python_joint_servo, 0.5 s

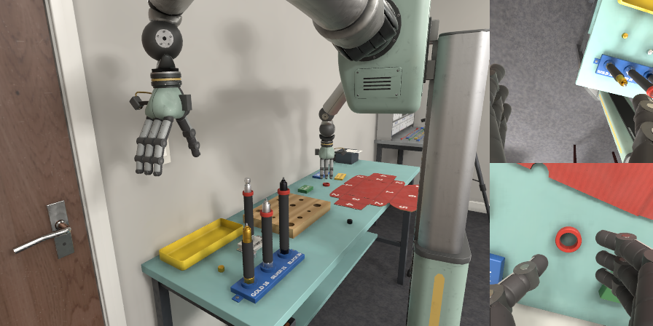R joints 71 72 -127 66 -35 14 -12, 359 -654 29, 0 0 -100, -27 96 0, 50, tips 0 -34 145, 23 33 146, 0 34 147, -23 33 146. L joints 147 73 -144 121 -83 13 -138, 407 418 368, 0 0 -100, 0 -100 0, 126, tips 0 76 145, 23 -74 147, 0 -74 147, -23 -74 147. Torso joints 935. Base. Camera -44 917 524, 47 -84 -26, -88 -48 -4
right.servo_j([1.236, 1.254, -2.221, 1.146, -0.619, 0.249, -0.218])
right.gripper.move(0.050)
right.move_thumb(0.000, -0.034, 0.145)
right.move_index(0.023, 0.033, 0.146)
right.move_middle(0.000, 0.034, 0.147)
right.move_ring(-0.023, 0.033, 0.146)
left.servo_j([2.563, 1.269, -2.520, 2.113, -1.454, 0.219, -2.414])
left.gripper.move(0.126)
left.move_thumb(0.000, 0.076, 0.145)
left.move_index(0.023, -0.074, 0.147)
left.move_middle(0.000, -0.074, 0.147)
left.move_ring(-0.023, -0.074, 0.147)
torso.move(0.935)
base.move(0.000, 0.000, 0.000)

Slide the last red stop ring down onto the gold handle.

right.servo_j([1.181, 1.216, -2.215, 1.094, -0.577, 0.273, -0.200])
right.move_middle(0.000, 0.033, 0.147)
